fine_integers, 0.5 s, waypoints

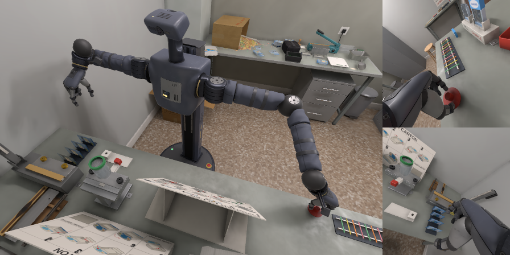R 399 -299 313, 0 0 -100, 100 0 0, 46, tips 15 5 124, 15 88 125, 6 44 74, -10 40 66, -21 39 60. L 247 805 32, 0 0 -100, 35 -94 0, 20, tips 15 -23 124, 15 -72 125, 6 -44 74, -10 -40 66, -21 -39 60. Base. Camera 752 461 811, -62 -33 -72, -48 88 0
39905,-29926,31270,-22191,-22236,-98,4607,1509,481,12439,1517,8799,12531,634,4376,7382,-1012,4035,6630,-2126,3925,5969,24659,80485,3201,30911,5568,10,1992,1540,-2270,12429,1527,-7155,12550,612,-4368,7413,-975,-4025,6598,-2119,-3936,5971,0,0,0

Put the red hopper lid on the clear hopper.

39981,-29944,31273,-22190,-22233,-94,4652,1505,491,12441,1521,8810,12530,636,4389,7341,-1019,4043,6560,-2096,3927,5986,24666,80480,3036,30999,5499,-45,1119,1546,-2871,12429,1535,-6421,12556,614,-4309,7416,-979,-4033,6535,-2144,-3981,5925,4,0,10
